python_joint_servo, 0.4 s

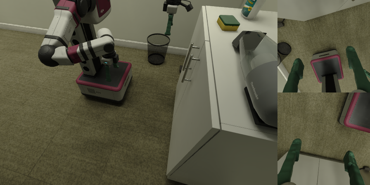R joints -6 70 127 -110 98 -147, 258 -329 574, 0 0 -100, 0 100 0, 100. L joints 95 -6 24 -161 110 -149, 520 -79 743, 0 0 -100, 0 -100 0, 100. Torso joints 426. Camera 548 -848 1102, -16 61 -78, 97 25 0
right.servo_j([-0.097, 1.213, 2.215, -1.913, 1.706, -2.565])
right.gripper.move(0.100)
left.servo_j([1.652, -0.112, 0.420, -2.814, 1.924, -2.594])
left.gripper.move(0.100)
torso.move(0.426)

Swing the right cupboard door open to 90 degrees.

right.servo_j([-0.091, 1.232, 2.219, -1.894, 1.702, -2.556])
left.servo_j([1.670, -0.107, 0.400, -2.807, 1.920, -2.596])
torso.move(0.411)
